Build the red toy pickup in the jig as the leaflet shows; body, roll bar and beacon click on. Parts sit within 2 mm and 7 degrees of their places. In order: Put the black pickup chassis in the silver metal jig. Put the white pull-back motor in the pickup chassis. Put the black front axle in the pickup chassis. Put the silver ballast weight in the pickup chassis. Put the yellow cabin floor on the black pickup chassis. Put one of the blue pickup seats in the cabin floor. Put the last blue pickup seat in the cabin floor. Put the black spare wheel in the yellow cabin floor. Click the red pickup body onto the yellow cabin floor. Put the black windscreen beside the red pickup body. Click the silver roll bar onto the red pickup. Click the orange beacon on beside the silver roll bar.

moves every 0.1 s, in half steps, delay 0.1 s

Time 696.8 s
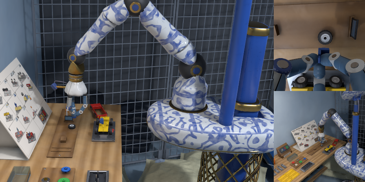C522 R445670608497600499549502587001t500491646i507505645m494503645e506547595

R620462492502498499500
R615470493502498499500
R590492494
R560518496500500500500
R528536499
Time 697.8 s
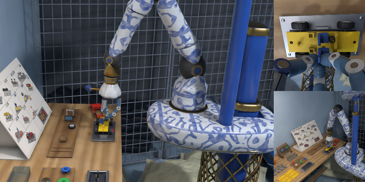C522 R480670605495600500548502588000t500491646i507505646m495503645e522536596

R500500500
hold
Rt500507496i493492495m504499498
R500500500502496499500
R500502500503494500500m503499498
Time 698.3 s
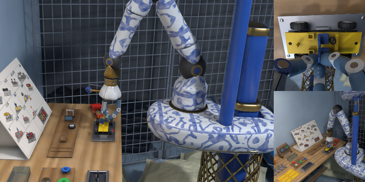C522 R480671605495600500548502588000t500491646i508504646m495503645e521536596

R500504500501494502500
R501504502500494500500
R501504502500496500500
R500504500
R500504500
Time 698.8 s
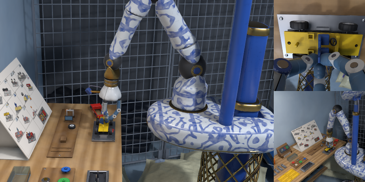C522 R480672605495600501543501590001t500491646i508504646m494504645e521537596

R500506500
R500506500
R500506500
R500506500
R500506500
